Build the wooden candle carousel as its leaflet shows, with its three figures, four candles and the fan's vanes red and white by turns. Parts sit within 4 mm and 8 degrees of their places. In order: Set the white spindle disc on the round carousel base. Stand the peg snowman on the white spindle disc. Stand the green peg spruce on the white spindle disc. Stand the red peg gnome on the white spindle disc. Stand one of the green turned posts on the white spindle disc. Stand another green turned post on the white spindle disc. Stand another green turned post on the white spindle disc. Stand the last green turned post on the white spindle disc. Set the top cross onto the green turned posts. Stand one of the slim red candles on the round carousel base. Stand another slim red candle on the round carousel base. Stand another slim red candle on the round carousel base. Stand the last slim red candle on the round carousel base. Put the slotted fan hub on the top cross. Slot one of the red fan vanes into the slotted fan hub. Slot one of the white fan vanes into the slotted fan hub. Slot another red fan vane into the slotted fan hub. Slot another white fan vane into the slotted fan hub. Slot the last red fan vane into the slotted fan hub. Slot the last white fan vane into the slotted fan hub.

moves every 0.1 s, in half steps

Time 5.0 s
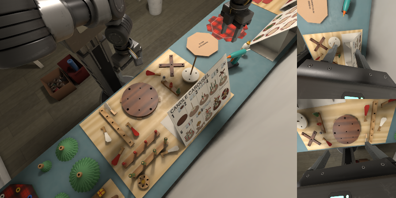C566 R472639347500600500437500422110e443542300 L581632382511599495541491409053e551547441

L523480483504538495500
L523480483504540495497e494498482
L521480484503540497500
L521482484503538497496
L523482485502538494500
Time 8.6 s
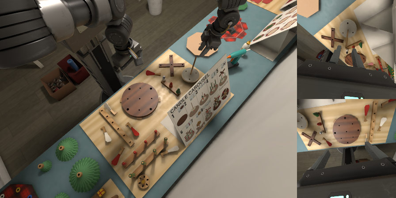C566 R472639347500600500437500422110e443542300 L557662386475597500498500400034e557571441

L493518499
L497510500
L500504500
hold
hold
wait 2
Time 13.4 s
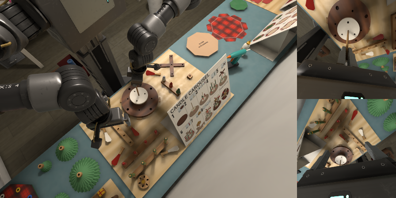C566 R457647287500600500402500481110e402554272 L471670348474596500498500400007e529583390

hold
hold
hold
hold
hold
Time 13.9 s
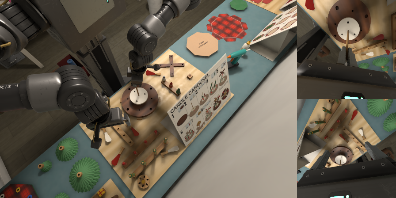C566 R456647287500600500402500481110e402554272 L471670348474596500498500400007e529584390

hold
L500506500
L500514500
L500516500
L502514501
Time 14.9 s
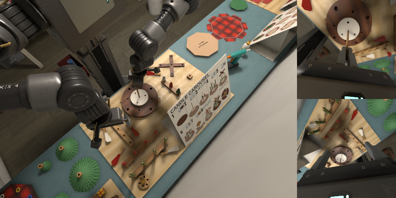C566 R456647287500600500402500481110e402554272 L471676348474596500498500400007e528588390

L500512500
L500508500
hold
hold
L500502500500500500513
hold
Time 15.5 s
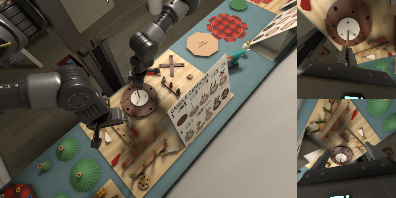C566 R456647287500600500402500481110e402554272 L471677347474596500498500400007e528589390

hold
hold
L504482501
L512452502
L523434504500498500500
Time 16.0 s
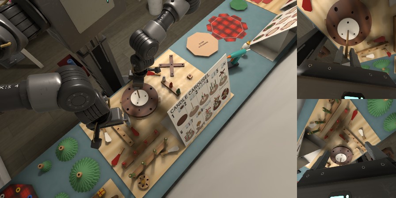C566 R456647287500600500402500481110e402554272 L472673347474596500498500400020e529587390

L532438512499494502500
L543468526499486504504
L555508544498474506500e562514569
L564538554498466509508e571536584
L567548560498464509500
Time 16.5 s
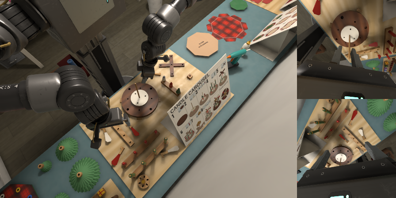C566 R456647287500600500402500481110e402554272 L484669355471595494515499401028e542585404

L569548561498464509504
L567546560496462507500
L566546558496462507503
L566548558496464507500
L567548560499464507504
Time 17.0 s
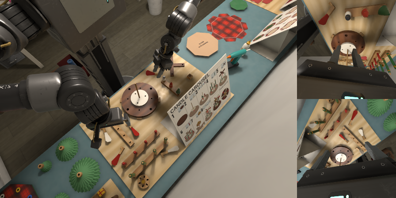C566 R456647287500600500402500481110e402554272 L501681370468593482546498411035e555597432

L569546558499464507500e522532610
L564546554496466507503e514528604
L555548547496468505500
L537544531497478503500
L514534512499488502500
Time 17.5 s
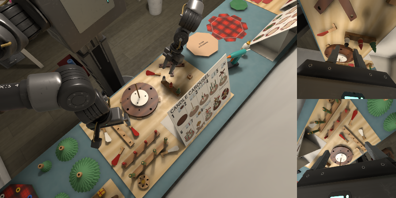C566 R456647287500600500402500481110e402554272 L515693382470591471568500427042e558605455

L498522499
L494512495
L497506495
hold
hold
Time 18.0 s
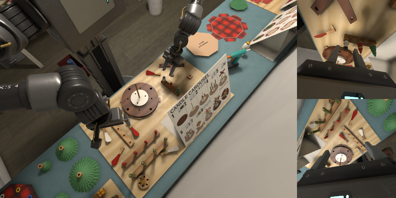C566 R456647287500600500402500481110e402554272 L515696382470591470570500428042e557608455

hold
hold
hold
L492522494
L483544486
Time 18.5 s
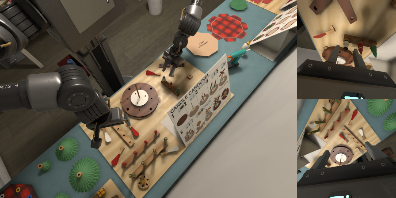C566 R456647287500600500402500481110e402554272 L514699381470591470570500428042e557609454

L477562481
L478562479
L483552483500500500500
L488534490
L494516495
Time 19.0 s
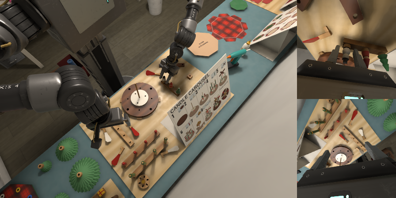C566 R456647287500600500402500481110e402554272 L510711377469591471570500428042e553619448

hold
hold
L500498500500500500460
L500500500500500500460
L500500500500500500460
L499500502500500500473
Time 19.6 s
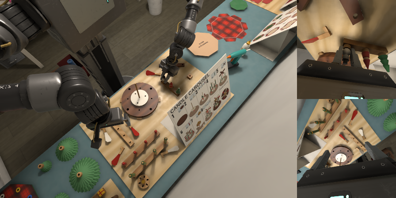C566 R456647287500600500402500481110e402554272 L510712377470591470570500428023e553620448

hold
hold
hold
hold
L494470495500498500500e507478495
L483442489500492500500e512464492
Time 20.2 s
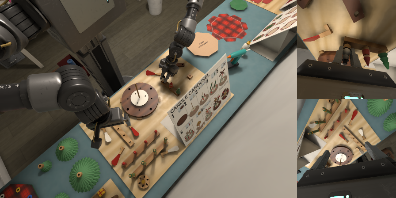C566 R457647287500600500402500481110e402554272 L509708376470591470570500429023e553618448

L461444478500480500500
L436466467500468500500
L424480459500462500500
L424482457500462500500
L423482458500462500500
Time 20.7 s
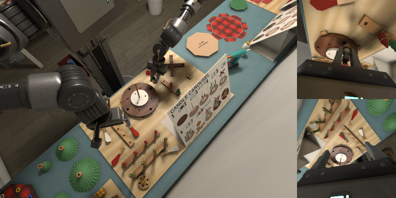C566 R456647287500600500402500481110e402554272 L493700367480591463588500452023e551619437

L424482459500462500500
L424482459500462500500e453508400
L424482459500462500500e444502390
L426482458500460500500e432496382
L427484462500462500500
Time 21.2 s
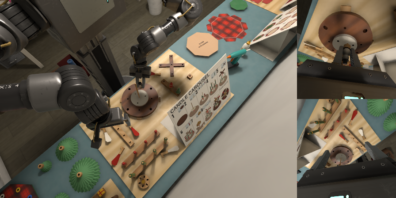C566 R456647287500600500402500481110e402554272 L476696358492590458598500480023e538622412

L439496467500468500500
L454512477500476500500
L476522488500486500500
L493524496
L502518501
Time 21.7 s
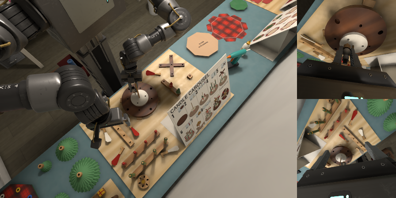C566 R456647287500600500402500481110e402554272 L466699353499591457600500498023e525625399

L500510503
hold
hold
hold
hold
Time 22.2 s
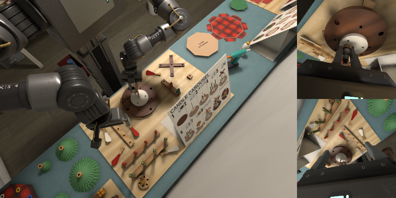C566 R456647287500600500402500481110e402554272 L466700353499590457600500498023e525626400

hold
L501508498497500500500
L501516498494500500500
L500518500494500500500
L500514500
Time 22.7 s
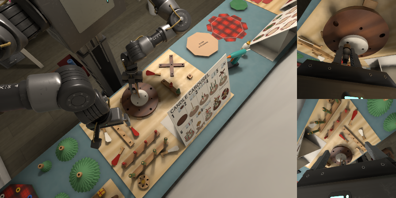C566 R456647287500600500402500481110e402554272 L466703353499589455600500498023e526629403

L500512500
L500512500
L500514500
L500514500
L502510501
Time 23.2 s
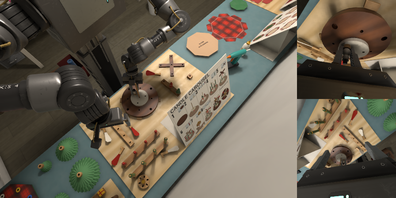C566 R456647287500600500402500481110e402554272 L466706353499589455600500498023e526631405

hold
hold
hold
L498500499500500500514
hold
hold
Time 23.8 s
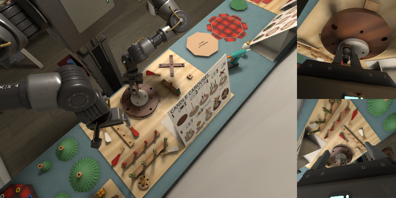C566 R456647287500600500402500481110e402554272 L466707353499589455600500498023e526632405

hold
hold
hold
L499494504
L500472516e506482490
L501448527e507464480
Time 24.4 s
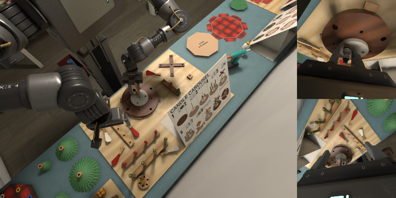C566 R456647287500600500402500481110e402554272 L466705354499589455600500498037e527630405

L503432534e507444467
L510434535500498500500e508420457
L542454525501490498500e525430482
L578476516503480500503e546452523
L600492512503474500500e561476555
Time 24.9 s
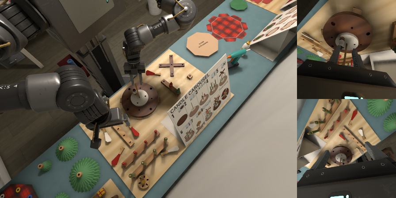C566 R456647287500600500402500481110e402554272 L473692361502589455600500505037e532616401

L607498510502474501505e561480567
L609500508502474501500
L607500507503474500500
L604500507503474500500
L605498505503474500503
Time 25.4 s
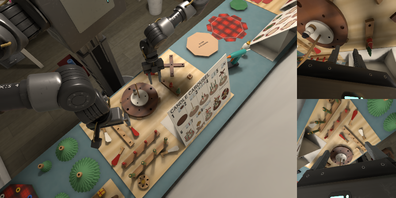C566 R456647287500600500402500481110e402554272 L500691363512590458596500527042e546612419

L610500507500474500500
L607500507500474500500
L596506508500476500500e521484547
L577510502503482500500e514490530
L548516496501490498500e506504518
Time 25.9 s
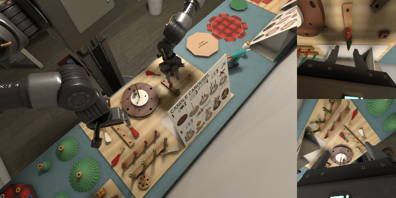C566 R457647287500600500402500481110e402554272 L525693364520591463588500547045e553608432

L522520492e499514510
L506516492
L503510497
L498504499
hold
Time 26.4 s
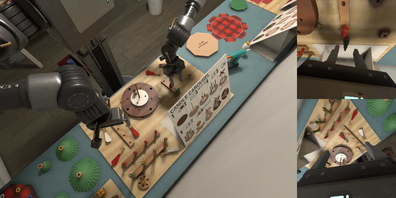C566 R456647287500600500402500481110e402554272 L528696363521591463588500548045e552611433

hold
hold
R500500500
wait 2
L504516493
L507534485
L510548482
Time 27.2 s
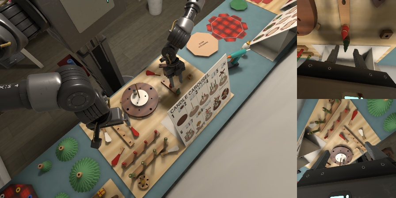C566 R456647287500600500402500481110e402554272 L529699361521591463588500548045e552613433

L512550479
L511548481
L510544482e488520487
L507534485
L505524491
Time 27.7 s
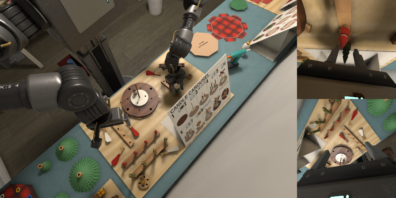C566 R456647287500600500402500481110e402554272 L532711356521591463588500548045e548619430

L501512496
hold
hold
L500500500500498500460
L500500500500498500460
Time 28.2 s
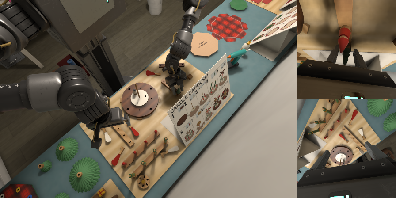C566 R456647287500600500402500481110e402554272 L532712356521591463587500549045e548620430

L500500500500500500460
hold
L502500501500500500469
hold
hold
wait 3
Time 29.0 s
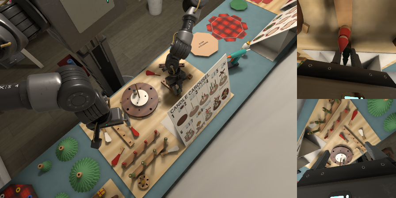C566 R456647287500600500402500481110e402554272 L532712356521591463587500549026e548620430

L491468498500504500500
L480442496500508500500
L454444492500520500500
L428468492500532500500e498480477
L414480487500538500500
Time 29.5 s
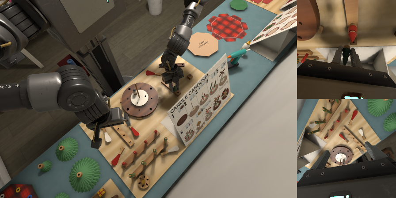C566 R456647287500600500402500481110e402554272 L524703355516590460593500537026e549616428

L412482486500538500500
L413482489502538501500
L413482489502538501500
L413482489500538500500
L413484489500538500500e483496462
